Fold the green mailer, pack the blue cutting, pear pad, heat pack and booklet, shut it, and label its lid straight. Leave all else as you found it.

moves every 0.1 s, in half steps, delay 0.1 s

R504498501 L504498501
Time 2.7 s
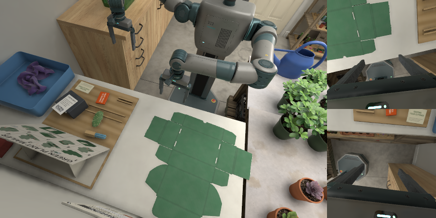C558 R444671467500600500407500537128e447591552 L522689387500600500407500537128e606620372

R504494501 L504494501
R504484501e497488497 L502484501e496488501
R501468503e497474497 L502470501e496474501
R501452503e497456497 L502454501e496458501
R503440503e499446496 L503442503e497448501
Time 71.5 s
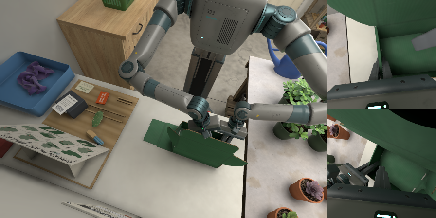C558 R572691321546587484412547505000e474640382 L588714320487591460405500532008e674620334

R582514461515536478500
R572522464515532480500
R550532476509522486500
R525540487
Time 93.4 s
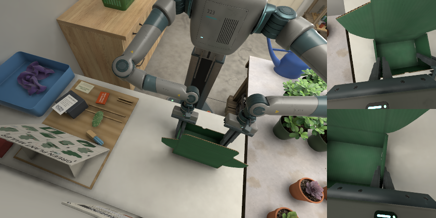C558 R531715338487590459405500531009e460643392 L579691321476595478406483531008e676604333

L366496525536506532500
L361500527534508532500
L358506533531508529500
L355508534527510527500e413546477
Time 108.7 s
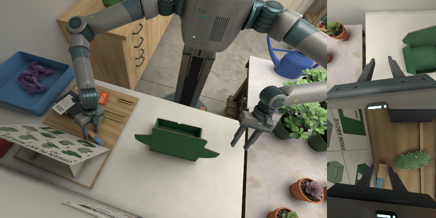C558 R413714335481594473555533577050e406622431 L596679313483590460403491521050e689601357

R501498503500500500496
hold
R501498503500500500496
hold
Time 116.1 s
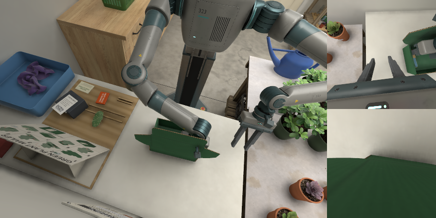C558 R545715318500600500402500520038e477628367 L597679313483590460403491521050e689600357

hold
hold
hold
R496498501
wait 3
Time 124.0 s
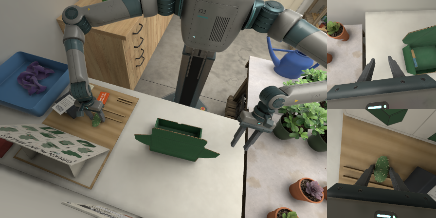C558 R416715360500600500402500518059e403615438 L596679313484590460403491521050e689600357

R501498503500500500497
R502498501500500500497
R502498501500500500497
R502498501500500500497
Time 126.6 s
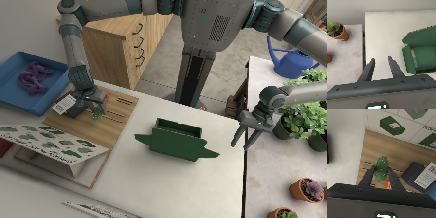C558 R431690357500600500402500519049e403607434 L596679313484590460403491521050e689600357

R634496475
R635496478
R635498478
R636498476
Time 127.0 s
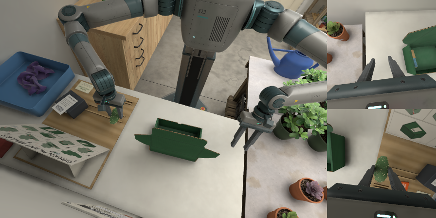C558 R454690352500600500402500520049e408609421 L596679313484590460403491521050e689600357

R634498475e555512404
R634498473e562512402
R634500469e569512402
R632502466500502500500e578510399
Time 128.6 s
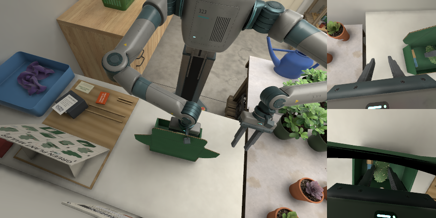C558 R532702327499600501402499520049e461623371 L597679313483590460403491521050e689600357

R497584503
R499558504498500499511
R499530502
hold
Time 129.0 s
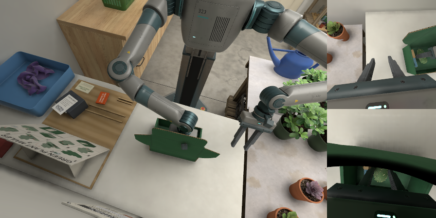C558 R532716327499600501402499520060e463630372 L596679313483590460403491521050e689600357

hold
hold
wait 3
R494498505
hold
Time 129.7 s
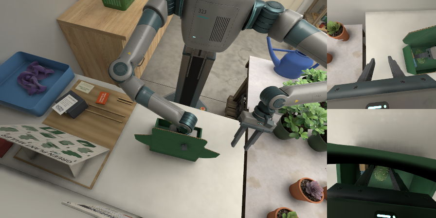C558 R532717327499600500402499520060e463630373 L597679313483590460403491521050e689600357

hold
hold
hold
R499464502e495476494
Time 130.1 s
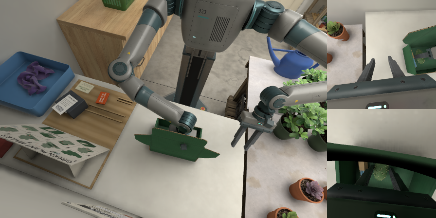C558 R531717327499600500402499520060e462630373 L597679313483590460403491521050e689600357

R499428502e490456491
R497390501e485436489
R494378506500500500507e479434493
R470384514e461434504
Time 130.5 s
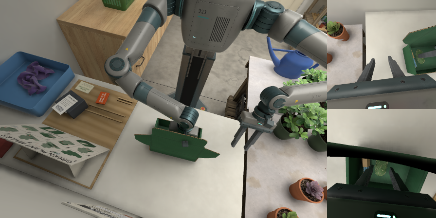C558 R531702327500600500402500520067e459621371 L597679313483590460403491521050e689600357

R442404526500500500511
R407440536
R385470545503500499511
R376490549
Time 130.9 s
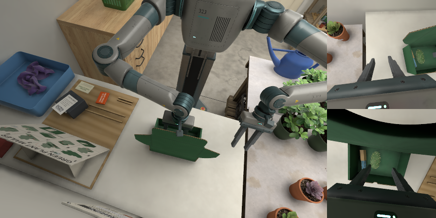C558 R518690332500600499402500520089e446614377 L597679313483590460403491521050e689600357

R372496552502500501511e399488575
R372498552500498500500
R372498554500498500507
R373498556
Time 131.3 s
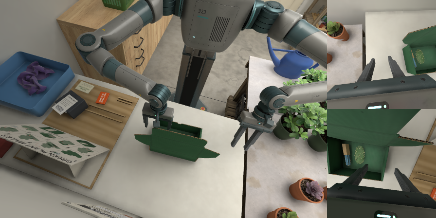C558 R497690341500600499402500520107e429612392 L596679313483590460403491521050e689600357

R376498561502500501503
R378498566
R383498572502498501500e427488605
R387498578e432482609
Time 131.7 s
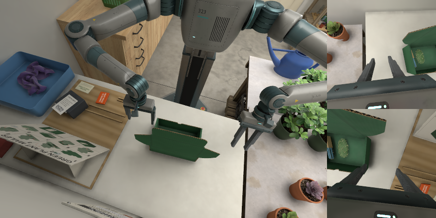C558 R476690351500600500402500519110e415611409 L596679313483590460403491521050e689600357

R391498581
R390498583499498502500
R389500585
R391500585
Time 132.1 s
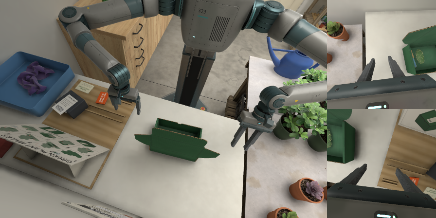C558 R457690365500600499402500518110e404608430 L596679313483590460403491521050e689600357

R392498583502498501500
R392498583
R391498585502498501500
R391498585
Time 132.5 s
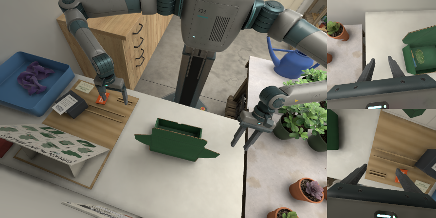C558 R439690379500600500401500517110e399606452 L596679313483590460403491521050e689600357

R394500584500498500500
R394504584
R399518579
R422552561
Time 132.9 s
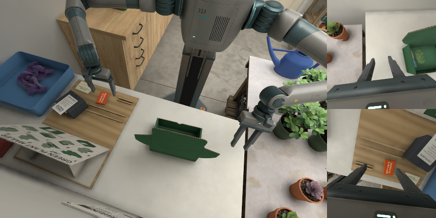C558 R421691393501600500401501516110e398602473 L596679313483590460403491521050e689600357

R449580541499498502500
R477570520
R493540508
hold
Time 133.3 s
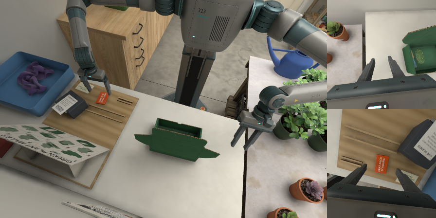C558 R414702398500600500401500515110e398603476 L596679313484590460403491521050e689600357

hold
R501496503
hold
hold
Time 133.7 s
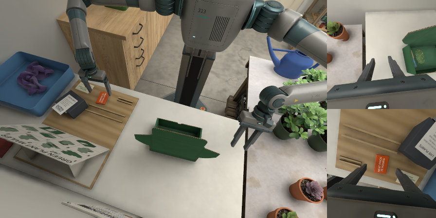C558 R414702398500600500401500515110e398603476 L596679313484590460403491521050e689600357

hold
R504498499
hold
R504498499
hold
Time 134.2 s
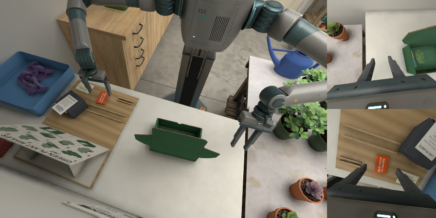C558 R415703398500600500401500515110e398603475 L596679313484590460403491521050e689600357

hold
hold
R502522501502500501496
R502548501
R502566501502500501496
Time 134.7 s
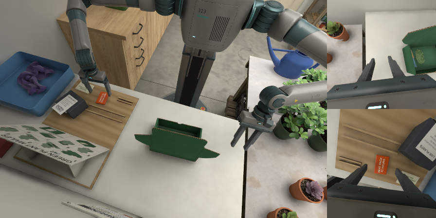C558 R415706397500600500401500515106e398604474 L596679313484590460403491521050e689600357

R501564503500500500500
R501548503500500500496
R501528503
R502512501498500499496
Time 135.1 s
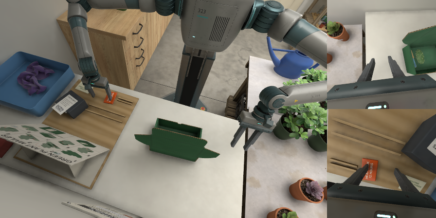C558 R415714397500600501401500515098e398607470 L596679313484590460403491521050e689600357

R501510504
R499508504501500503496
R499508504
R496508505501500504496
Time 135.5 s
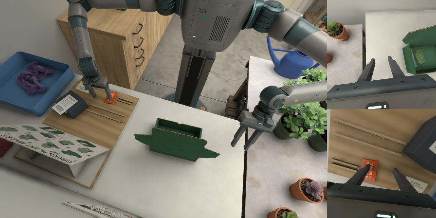C558 R415715397502600500401502515090e398607471 L596679313483590460403491521050e689600357

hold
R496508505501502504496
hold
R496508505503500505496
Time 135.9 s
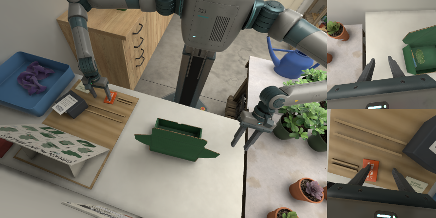C558 R415715397502600500401502515083e398607471 L596679313483590460403491521050e689600357

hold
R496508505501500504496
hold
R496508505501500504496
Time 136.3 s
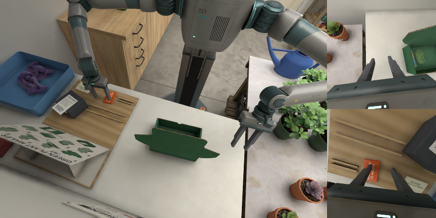C558 R415715397502600499401502515075e398607471 L596679313483590460403491521050e689600357

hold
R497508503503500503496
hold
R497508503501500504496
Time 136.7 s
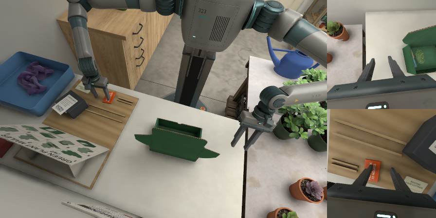C558 R415715397502600500401502515068e398607471 L596679313483590460403491521050e689600357

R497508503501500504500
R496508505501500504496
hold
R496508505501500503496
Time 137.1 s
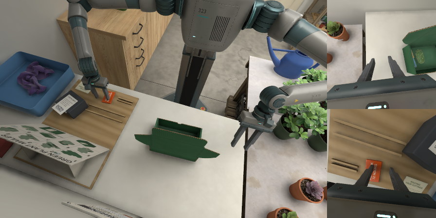C558 R415715397501600500401501515060e398607471 L596679313483590460403491521050e689600357

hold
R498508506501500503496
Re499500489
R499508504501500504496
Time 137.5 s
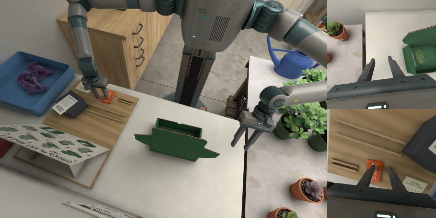C558 R415715397502600500401502515053e398607471 L596679313483590460403491521050e689600357

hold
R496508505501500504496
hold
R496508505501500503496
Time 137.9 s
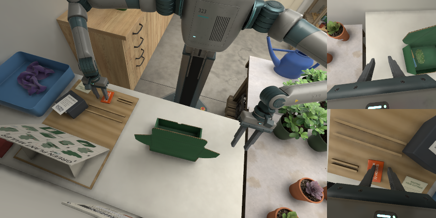C558 R415715397501600500401501515046e398606470 L596679313483590460403491521050e689600357

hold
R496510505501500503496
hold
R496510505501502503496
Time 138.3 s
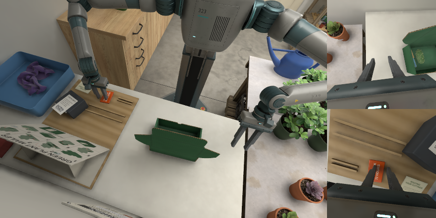C558 R415715397501600500401501515038e398606470 L596679313483590460403491521050e689600357

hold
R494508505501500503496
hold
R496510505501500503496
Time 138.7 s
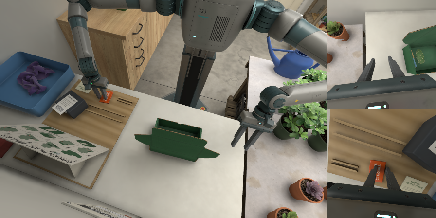C558 R415714397501600500401501515031e398606470 L596679313483590460403491521050e689600357

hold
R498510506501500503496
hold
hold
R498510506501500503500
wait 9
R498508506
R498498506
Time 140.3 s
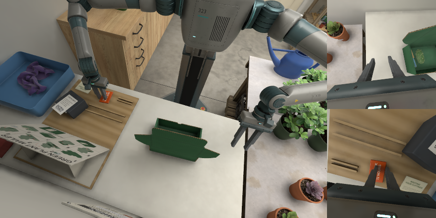C558 R415714397501600500401501515029e398606470 L596679313483590460403491521050e689600357

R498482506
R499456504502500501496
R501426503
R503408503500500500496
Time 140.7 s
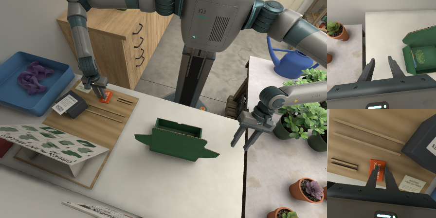C558 R414711397500600501401500515021e398605473 L596679313484590460403491521050e689600357

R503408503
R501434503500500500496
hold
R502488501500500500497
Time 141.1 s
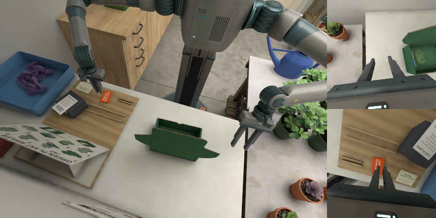C558 R414697398500600500401500515012e398602477 L596679313483590460403491521050e689600357

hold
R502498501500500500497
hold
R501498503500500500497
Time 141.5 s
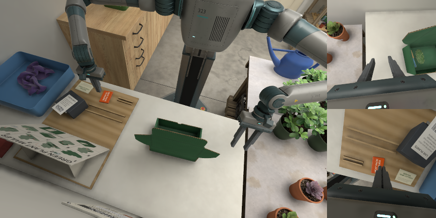C558 R414697397500600500401500515002e398602477 L596679313484590460403491521050e689600357

R507502504500500500535
R512510508500498500500
R519516514500496500540
R522520515499496502540
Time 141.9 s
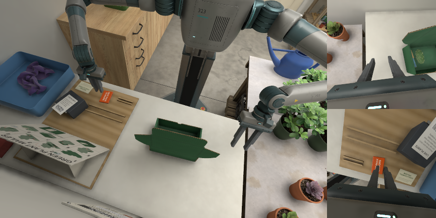C558 R415698398500600500401500515042e398602477 L596679313484590460403491521050e689600357

R522520517499496502540
R524520518500496500538
R519516514500496500500
hold
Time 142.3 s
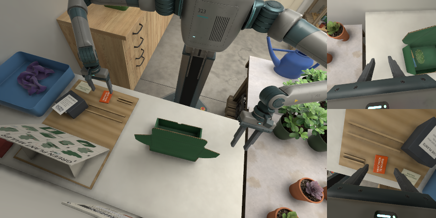C558 R419702401500600500401500512109e398603477 L596679313484590460403491521050e689600357

hold
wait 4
R501500503
hold
hold
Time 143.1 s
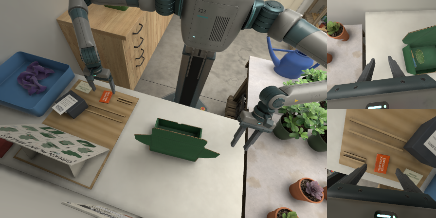C558 R420703401500600500401500512109e398603477 L596679313484590460403491521050e689600357

hold
R501522498498504499496
R500548494498508499500
R500564494498506499496
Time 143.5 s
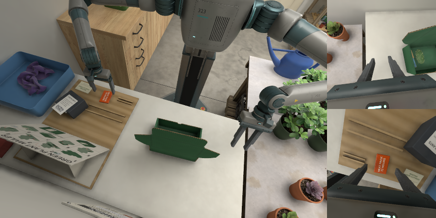C558 R420706401500600500401500513105e398604476 L596679313483590460403491521050e689600357

R501564496500504500500
R500546500500502500496
R501530503
R501512503497500501496
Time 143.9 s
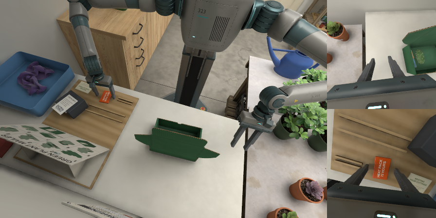C558 R419715400500600500401500515097e398606472 L596679313484590460403491521050e689600357

hold
R502498501500500500496
R502498501500500500500
R502498501500500500496
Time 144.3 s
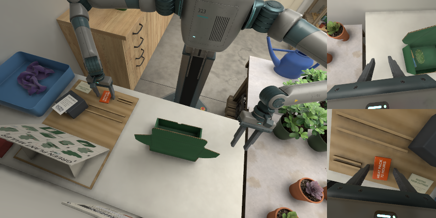C558 R419716400500600500401500515089e398607472 L596679313484590460403491521050e689600357

R502498501
R502498501500500500496
hold
R502498501500500500496
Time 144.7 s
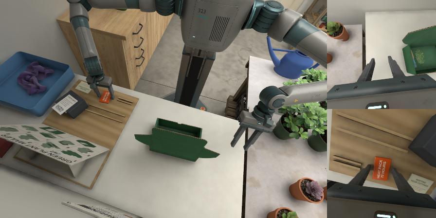C558 R419716400500600500401500515081e398607472 L596679313484590460403491521050e689600357

hold
R501496503500500500496
hold
R501498503500500500496
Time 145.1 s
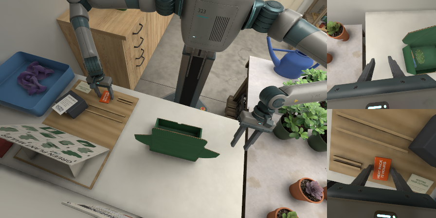C558 R419716400500600500401500515073e398607472 L596679313484590460403491521050e689600357

hold
R502498501499500502496
hold
R502498501500500500496
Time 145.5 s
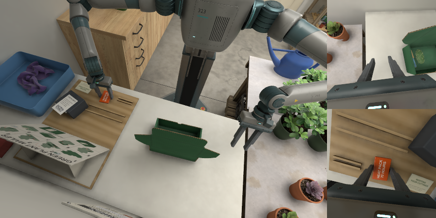C558 R419716400500600500401500515065e398607472 L596679313484590460403491521050e689600357

hold
R501498503500500500496
hold
R501498503500500500496
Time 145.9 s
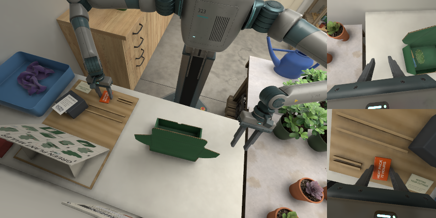C558 R419716400500600500401500515059e398607472 L596679313484590460403491521050e689600357

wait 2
R502496501
R502486501
R502470501
R501446503
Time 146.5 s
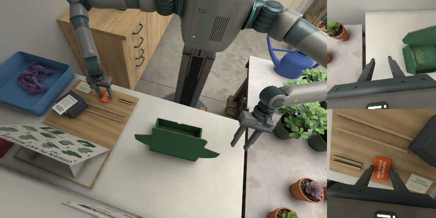C558 R419714400500600500401500515059e398606472 L596679313484590460403491521050e689600357

R501424503
R501410503
R502410501
R503436503
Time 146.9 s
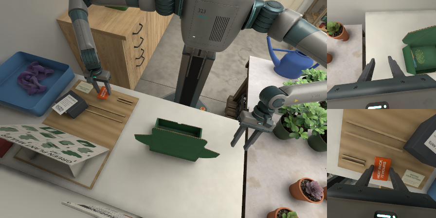C558 R419701400500600500401500515059e398603477 L596679313484590460403491521050e689600357

R503466503500500500500
R501488503
hold
hold
R522470482
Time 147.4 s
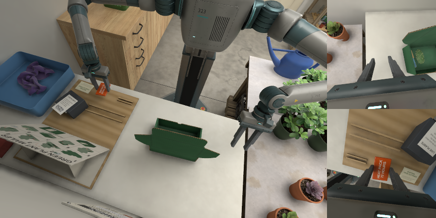C558 R419697400500600500401500515059e399602479 L596679313484590460403491521050e689600357

R547448463
R579448437500502500500e494508420
R598470422e498514386
R607488412e503514365
